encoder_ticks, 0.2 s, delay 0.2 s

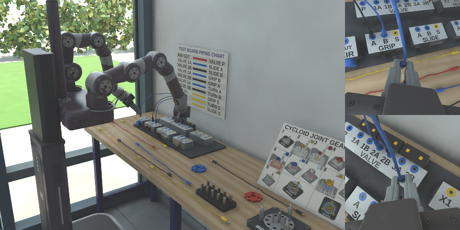R joints -3 75 -10 86 -83 -24 49, 636 -71 846, 46 43 -78, 68 -73 0, 12. L joints -4 -4 84 90 -28 -34 10, 432 107 893, 61 -30 -73, -40 -91 3, 12. Torso joints 742. Base. Camera -550 -1593 1517, 56 77 -31, 81 -59 1
2018,2902,1936,3028,1101,1771,2608,12,2006,2005,2999,3072,1734,1666,2159,12,742,0,0,2048

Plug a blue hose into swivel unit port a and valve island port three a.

1981,2990,1905,2876,946,1788,2819,0,2089,2018,2985,3084,1652,1648,2168,0,742,0,0,2048
